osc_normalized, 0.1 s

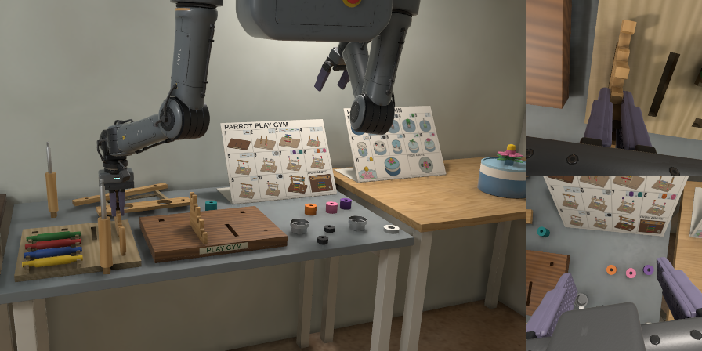R 408 -257 435, 47 17 -87, 34 -94 0, 94. L 363 422 77, 0 0 -100, -4 100 0, 12. Base. Camera -1145 481 615, 91 -30 -28, -31 -95 3

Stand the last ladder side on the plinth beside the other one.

[0.000, 0.000, 0.000, 0.000, 0.000, 0.000, -1.00, 0.000, -0.001, 0.030, 0.000, 0.000, 0.000, 1.00, 0.000, 0.000, 0.000]
